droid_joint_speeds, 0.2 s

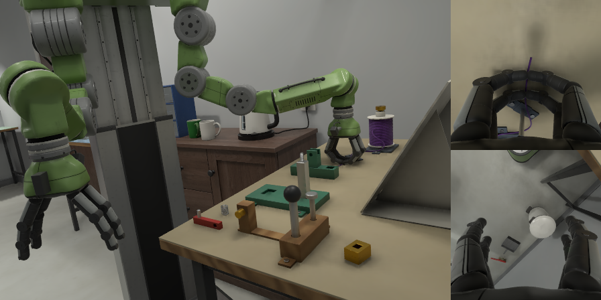R joints 17 -23 81 52 125 141 53, 460 -315 79, 0 0 -100, 57 82 0, 126, tips 18 -74 147, 18 74 147, -18 74 147, -18 -74 147. L joints 45 -11 63 47 43 -123 14, 384 501 -2, 0 0 -100, -96 -28 0, 0, tips 18 8 132, 18 -4 132, -18 -7 132, -18 7 131. Torso joints 691. Base. Camera 1053 -365 322, -82 52 -22, 55 82 -12

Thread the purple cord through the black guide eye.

[0.01, -0.02, 0.01, 0.01, 0.01, 0.00, -0.01, 0.00, 0.000, 0.000, 0.000, 0.000, 0.000, 0.000, 0.000, 0.000, 0.000, 0.000, 0.000, 0.000, 0.02, -0.13, 0.29, 0.01, 0.19, -0.27, 0.15, 1.00, 0.000, -0.023, -0.014, 0.000, 0.035, -0.022, 0.000, 0.037, -0.023, 0.000, -0.035, -0.023, 0.001, 0.000, 0.000, 0.00]
